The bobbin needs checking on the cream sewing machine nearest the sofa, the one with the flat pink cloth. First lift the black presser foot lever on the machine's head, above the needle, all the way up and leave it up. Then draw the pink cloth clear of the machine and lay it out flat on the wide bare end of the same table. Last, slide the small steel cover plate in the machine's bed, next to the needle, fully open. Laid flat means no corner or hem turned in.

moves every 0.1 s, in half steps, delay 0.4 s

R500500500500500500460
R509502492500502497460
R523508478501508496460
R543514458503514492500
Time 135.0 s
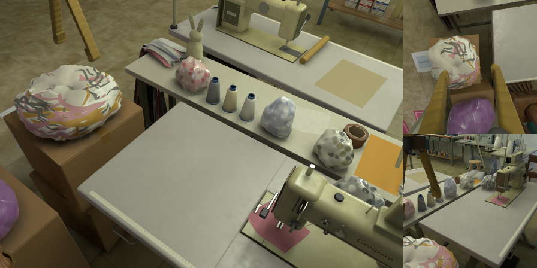C547 R407635463500600500582500443140

R561520443503520486460
R571522433503522483460
R578524429503524483460
R580526427503526483460
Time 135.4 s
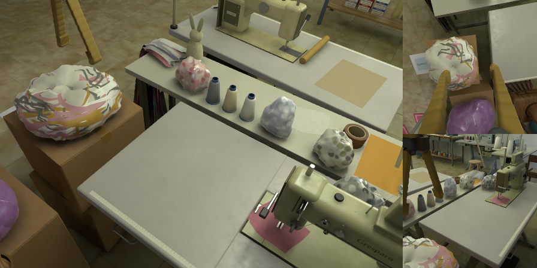C547 R409636461502600501580499440134

R580526427503526483460
R578526429502524482460
R578526429503524480460
R580528427503526480460
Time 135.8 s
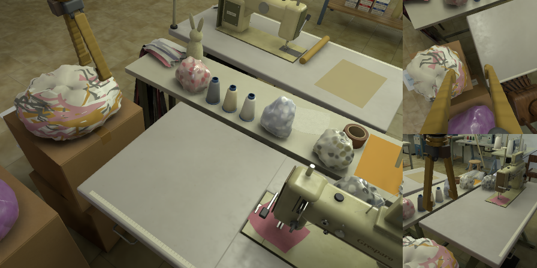C547 R426642445514599502567492426094

R580528427502526482460
R578528429502526482460
R578526429502526482460
R580528430502524482464
